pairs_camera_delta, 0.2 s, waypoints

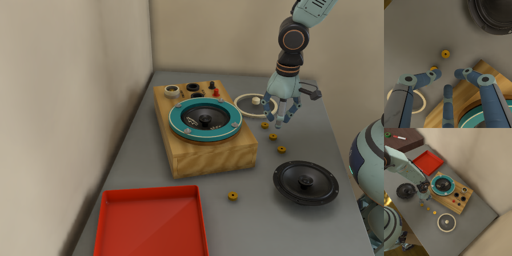R 246 -24 1040, -1 82 57, -95 17 -26, 28, tips 0 -22 146, 19 11 146, -19 11 147. Base. Camera 688, 1 -82 -58

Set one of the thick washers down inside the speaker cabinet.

position x=-33 y=-44 z=-9 rotation rx=+0.0 ry=-8.7 rz=-6.7 grip=+1 thumb thumb_x=+0 thumb_y=+0 thumb_z=+0 index index_x=+0 index_y=+0 index_z=+0 middle middle_x=-1 middle_y=+0 middle_z=+0 | base forward=+0 left=+0 turn_left=+0.0
